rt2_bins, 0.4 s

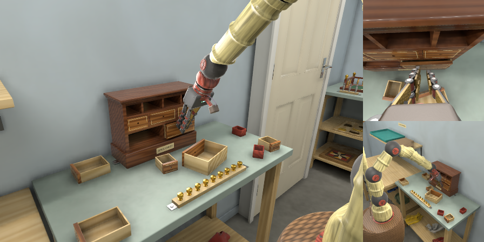R 649 127 120, 47 15 -87, 30 -95 0, 17. Base. Camera -142 471 462, 86 -36 -35, -39 -92 0

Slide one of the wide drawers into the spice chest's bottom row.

0 138 131 128 128 128 128 222 128 128 128
